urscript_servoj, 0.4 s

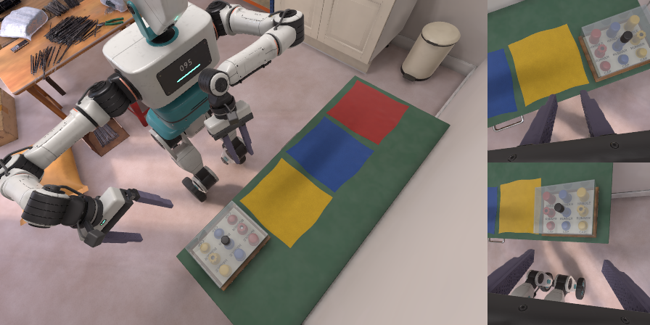R joints 108 84 -83 101 -68 96 -149, 414 -390 1043, 19 34 -92, -10 -92 -37, 123. L joints 104 6 -84 98 -96 91 -100, 444 -65 1006, 34 -8 -94, -21 -98 1, 42. Torso joints 316. Base. Camera 758 -288 1702, -38 26 -89, 72 69 -10
servoj([1.8773, 1.4679, -1.4476, 1.7656, -1.1809, 1.6714, -2.6067]) # right
rq_move(10) # right
servoj([1.8107, 0.1121, -1.4693, 1.7081, -1.6685, 1.5889, -1.7491]) # left
rq_move(171) # left
set_torso([0.316])
set_base([0.000, 0.000, 0.0000])

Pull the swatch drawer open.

servoj([1.8498, 1.3736, -1.4615, 1.7965, -1.2310, 1.6089, -2.3274]) # right
rq_move(155) # right
servoj([1.7703, 0.2271, -1.4929, 1.8622, -1.7066, 1.5816, -1.4848]) # left
rq_move(200) # left
